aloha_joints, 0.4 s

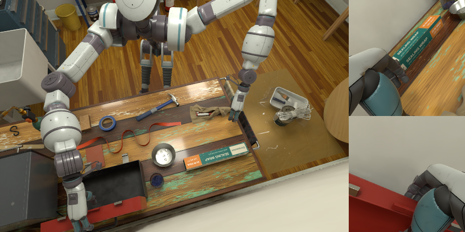R joints 119 22 -76 59 58 -52 33, 1077 -78 317, 27 10 -96, 95 16 28, 74, tips 21 11 153, 30 104 155, 6 106 155. L joints 46 127 -59 129 23 -3 81, 437 571 133, 3 0 -100, -100 8 -3, 75, tips 21 -10 153, 30 -106 155, 6 -106 155. Torso joints 386. Base. Camera 1023 260 1192, -44 -4 -90, -10 100 0
[0.804, 2.223, -1.029, 2.251, 0.405, -0.046, 1.420, 0.63, 0.021, -0.010, 0.153, 0.030, -0.106, 0.155, 0.006, -0.106, 0.155, 2.074, 0.392, -1.319, 1.029, 1.009, -0.911, 0.574, 0.62, 0.021, 0.011, 0.153, 0.030, 0.104, 0.155, 0.006, 0.106, 0.155, 0.386, 0.000, 0.000, 0.000]

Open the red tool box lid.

[0.804, 2.223, -1.030, 2.251, 0.405, -0.046, 1.419, 0.64, 0.021, -0.010, 0.153, 0.030, -0.105, 0.155, 0.006, -0.105, 0.155, 2.071, 0.374, -1.317, 0.996, 1.010, -0.898, 0.561, 0.60, 0.021, 0.011, 0.153, 0.030, 0.105, 0.155, 0.006, 0.103, 0.154, 0.386, 0.000, 0.000, 0.000]
